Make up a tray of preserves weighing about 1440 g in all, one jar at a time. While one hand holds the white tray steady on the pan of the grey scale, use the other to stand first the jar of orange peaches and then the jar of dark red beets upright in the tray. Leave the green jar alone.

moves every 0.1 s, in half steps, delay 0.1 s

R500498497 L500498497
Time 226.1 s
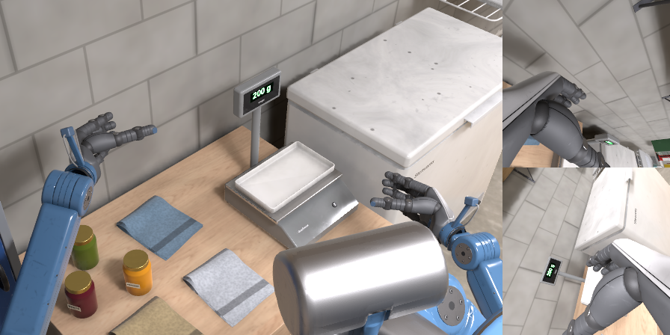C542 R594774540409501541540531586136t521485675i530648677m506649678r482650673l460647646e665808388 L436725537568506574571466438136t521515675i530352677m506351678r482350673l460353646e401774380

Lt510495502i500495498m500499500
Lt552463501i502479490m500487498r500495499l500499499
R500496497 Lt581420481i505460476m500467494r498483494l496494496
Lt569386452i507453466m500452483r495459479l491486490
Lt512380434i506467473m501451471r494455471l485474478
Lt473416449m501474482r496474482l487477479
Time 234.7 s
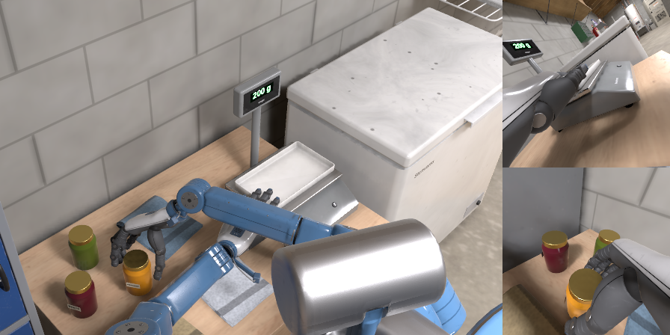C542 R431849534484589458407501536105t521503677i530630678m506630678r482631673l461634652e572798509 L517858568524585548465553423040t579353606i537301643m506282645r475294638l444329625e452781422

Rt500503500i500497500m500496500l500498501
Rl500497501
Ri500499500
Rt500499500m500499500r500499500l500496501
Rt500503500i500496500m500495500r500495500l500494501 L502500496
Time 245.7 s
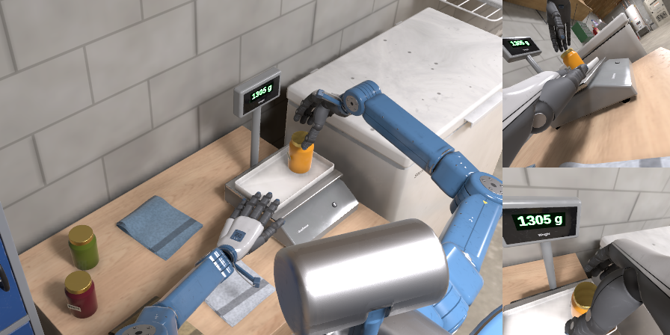C542 R548800632455589497492499600108t521501677i530631678m505631678r482631673l461634652e645757513 L517863569524584549465554423042t579353606i538296638m506282645r475294638l444329625e455784422

R408506425500490500500 Lr500505505
R408508425500488500500e474526508 L500502494r500506506
R406508426501486499500e470528509 Lr500506507
R408508427503484500500
R408510427503484500500 Lr500506507
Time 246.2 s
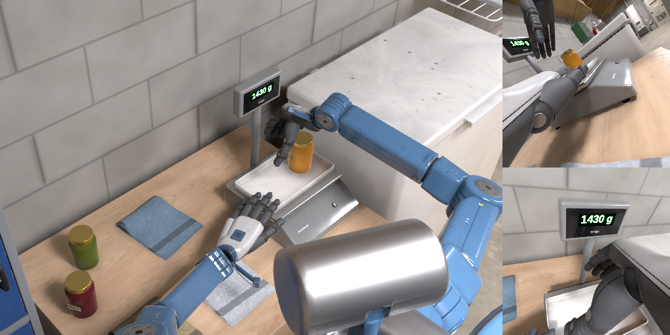C542 R525802613457590495484498599114t521499677i530634678m505634678r482635673l461637651e642761513 L517863569524584549465554424042t579353606i538296638m506282645r475294638l444329625e455783422

R409510429501486499500 L503502494r500505506
R409508426501486499500
R409508426501484499500
R411508427503484500500 L502500493
R409508429503484500500 Li501500500
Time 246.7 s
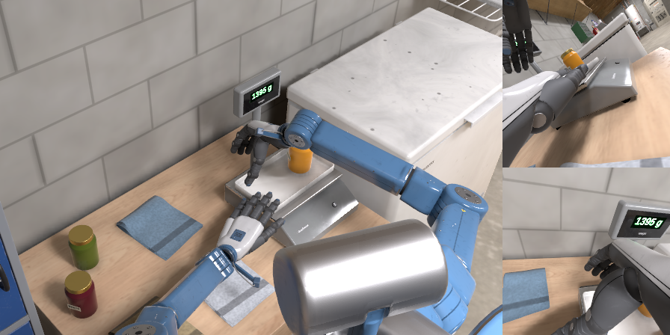C542 R502805594459591492472496596114t521499677i530634678m505634678r482635673l461636651e633770515 L517863569524584549465554424042t579353606i538297638m506282645r475294638l444329625e455784422

R409510426503486500500e442536508 L502502493
R408508427503486500500e437532509 Li500500499
R411508427503486500500
R409508429501486499500
R409510426503486497500 Li500501501
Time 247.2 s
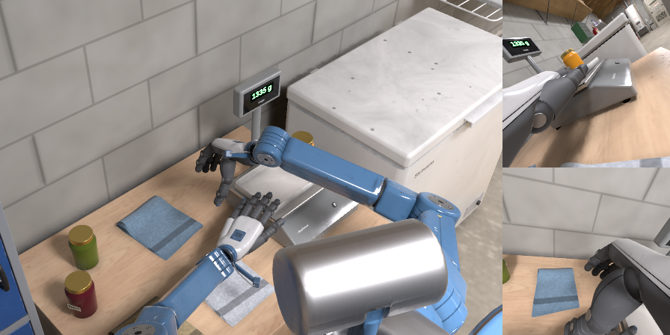C542 R478808576461591489460493591114t521499677i530634678m505634678r482635673l461636651e619779517 L517862569524584549465554424042t579353606i538297637m506282645r475294638l444329625e455783422

R408508427504486499500 Li500500501
R411510427503484500500
R411508427503484500500
R411508427503486500500e422522499
R408508427504486499500e421520497
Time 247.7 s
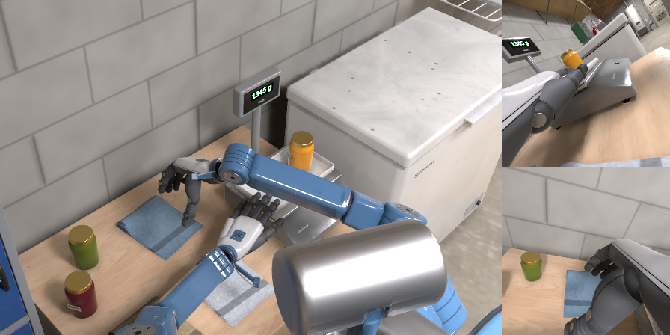C542 R455811557464592486448492585114t521499677i530634678m505634678r482635673l461636651e600787517 L517862569524584549465554424042t579353606i538296638m506282645r475294638l444329625e455783422

R409508429504486499500e418520494
R411510427503488500500e417520490
R411512427503490500500 Lr501504505
R409512429503490500500
R411514427503492500500
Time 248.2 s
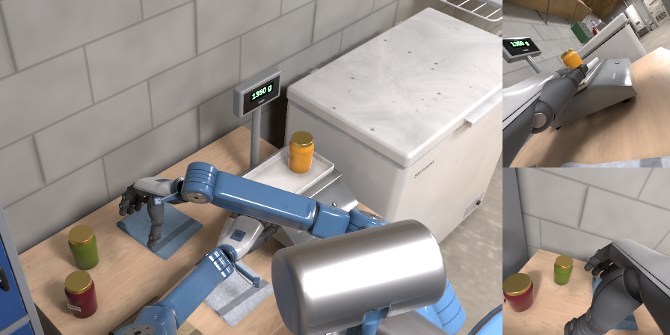C542 R432814539467593485438491578114t521499677i530634678m505634678r482635673l461636651e579792515 L517862569524584549465554424042t579353606i538296638m506282645r475294638l444329625e455783422

R413516430 Lr500504504
R420518435501498501500 L503502494
R433520445e436512475
R446520457e451508480 Lr500505505
R464518473 Li500501500
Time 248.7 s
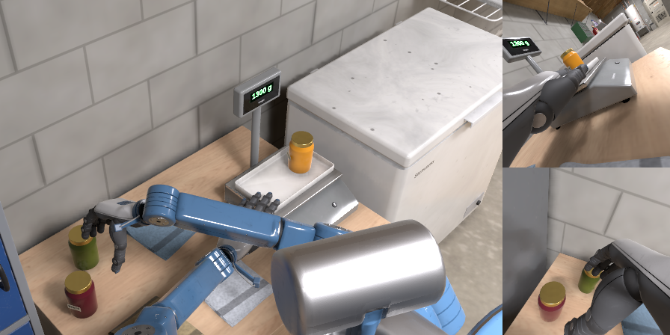C542 R411819522468594484435490575114t521499677i530634678m505634678r482635673l461636651e559796508 L517863569524584549465554424042t579353606i538296637m506282645r475294638l444329625e456783422

R479516484
R492508491
Li501502502
hold
Li501502503
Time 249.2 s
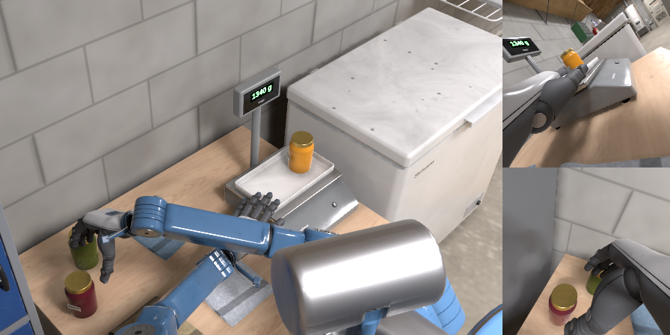C542 R405823518468593485435490575114t521499677i530634678m505634678r482635673l461636651e555797506 L517863569524584548465554424042t579353606i538297637m506282645r475294638l444329625e456783422

Lr500505506
hold
R500500500 Li501500501
Li501500500
R501500499
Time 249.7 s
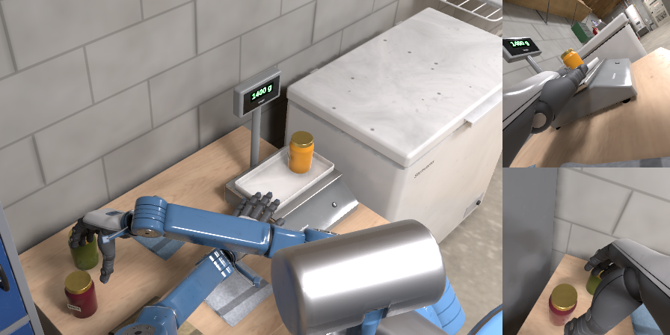C542 R405823518467593485435490575114t521499677i530634678m505634678r482635673l461636651e555797506 L517862569524584549465554424042t579353606i538297638m506282645r475294638l444329625e456783422

Li501500499
Li501500500
hold
Re497488508 Li500500501
Re502472523 Lr501505505
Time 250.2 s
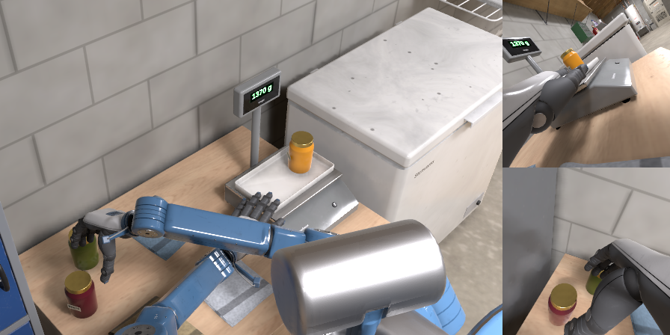C542 R406823518467593485435490575114t521499677i530634678m505634678r482635673l461636651e555798506 L517863569524584549465554424042t579353606i538296637m506282645r475294638l444329625e456783422

Re505460531
Re505456531 Li500499498
Re503454530 Li500499499
Re502454528
R499502499e499464523 Li500502501r500505506
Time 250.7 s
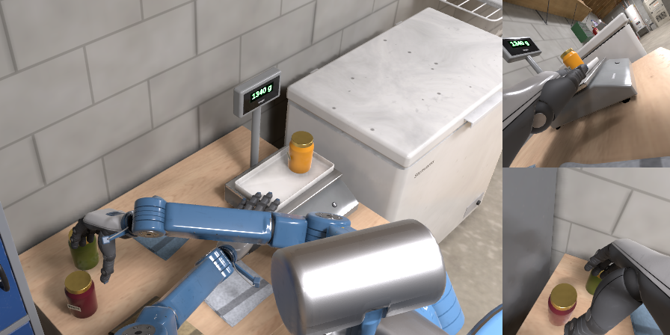C542 R405823518467593485435490575114t521499677i530634678m505634678r482635673l461636651e557788513 L517863569524584549465554424043t579353606i538295636m506282645r475294638l444329625e456783422

R496510496 Li500500499
R490526493
R482544489 Li500501501
R476560486
R474570483500500500500
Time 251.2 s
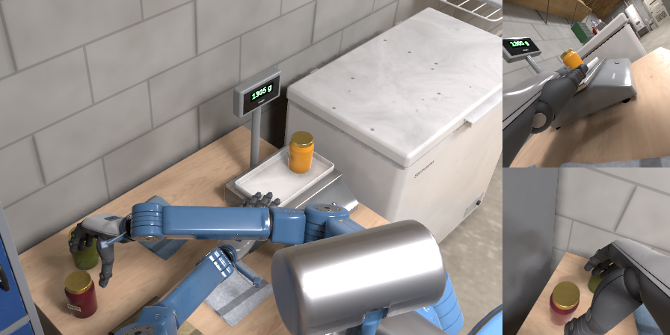C542 R403828518468593485435490575114t521499677i530634678m505634678r482635673l461636651e555786514 L517863569524584549465554424043t579353606i538295635m506282645r475294638l444329625e455784422

R474570483e473524474 Li500500501
R476562486 Li500500501
R481548491
R485540490
R489530491t500502500i500498500m500498500r500498500l500497501
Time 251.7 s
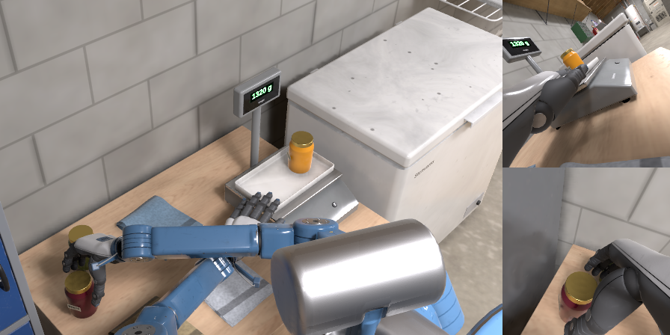C542 R397845515468593484435491575114t521499677i530634678m505634678r482635673l461636651e550792508 L517863569524584549465554424043t579353606i538296637m506282645r475294638l444329625e456783422

R492518494t500505500i500494500m500494500r500494500l500496502e486498497 Li500501500
R496510496t500508500i500496500m500491500r500496500l500495502e490490504
R499502499t500503500i500496500m500496500r500496500l500496501 Li500500499
Rt500503500i500496500m500496500r500496500l500497501
Rt500503500r500496500 Li500501501
